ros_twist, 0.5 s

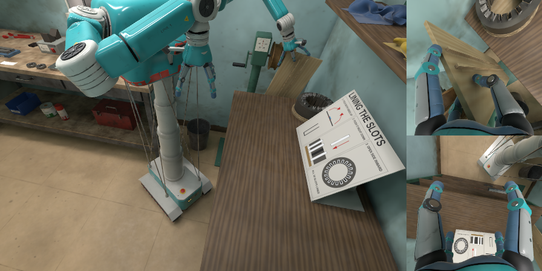R 402 -123 1282, 0 0 -100, 0 100 0, 126, tips 0 -73 123, 72 0 123, 0 72 123, -72 0 123. L 366 664 1125, 38 34 -86, 57 -82 -8, 3, tips 0 4 122, 75 0 122, 0 -12 123, -84 0 118. Base. Camera 804 -490 1605, -50 50 -71, 69 73 3

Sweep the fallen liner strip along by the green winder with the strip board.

right_twist: {linear: {x: 0.000, y: 0.000, z: 0.000}, angular: {x: 0.00, y: 0.00, z: 0.00}}
right_gripper: {position: 0.126}
right_thumb: {thumb_x: 0.000, thumb_y: 0.000, thumb_z: 0.000}
right_index: {index_x: 0.000, index_y: 0.000, index_z: 0.000}
right_middle: {middle_x: 0.000, middle_y: 0.000, middle_z: 0.000}
right_ring: {ring_x: 0.000, ring_y: 0.000, ring_z: 0.000}
left_twist: {linear: {x: 0.001, y: 0.001, z: 0.002}, angular: {x: 0.00, y: 0.00, z: 0.00}}
left_gripper: {position: 0.000}
left_thumb: {thumb_x: 0.000, thumb_y: 0.000, thumb_z: 0.000}
left_index: {index_x: 0.000, index_y: 0.000, index_z: 0.000}
left_middle: {middle_x: 0.000, middle_y: 0.000, middle_z: 0.000}
left_ring: {ring_x: 0.000, ring_y: 0.000, ring_z: 0.000}
cmd_vel: {linear: {x: 0.000, y: 0.000}, angular: {z: 0.000}}
